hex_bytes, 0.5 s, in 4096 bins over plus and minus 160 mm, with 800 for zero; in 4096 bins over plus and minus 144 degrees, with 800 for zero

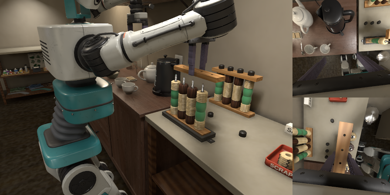R 206 201 787, 0 100 0, -87 0 -49, 47. L -48 129 1065, 0 100 0, 56 0 -83, 128. Base. Camera 443, -1 37 93, 100 2 0

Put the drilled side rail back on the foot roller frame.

800988811800800800B55800800800800800800000800800800
